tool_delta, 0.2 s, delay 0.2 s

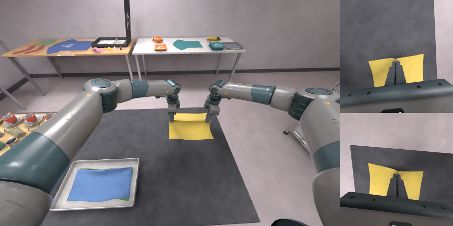R 251 634 546, 0 100 0, -2 0 -100, 2. L 13 632 552, 0 100 0, 2 0 100, 2. Base. Camera 682, 0 72 70, 100 0 0

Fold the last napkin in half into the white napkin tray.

R500501450500500500502 L501500450500500500502 B500500500
